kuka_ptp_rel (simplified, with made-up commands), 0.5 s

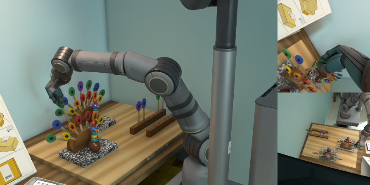R joints -60 24 -48 75 -13 59 19, 547 127 228, -2 -34 -94, 100 -5 0, 3, tips 13 33 104, 18 48 105, 3 49 104. Torso joints 473. Base. Camera -407 950 717, 56 -75 -35, -81 -59 -2

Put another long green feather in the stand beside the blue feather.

PTP_REL {A1 -1.16, A2 -0.22, A3 -0.41, A4 1.33, A5 -1.03, A6 0.06, A7 1.41}
GRIP(0.0)
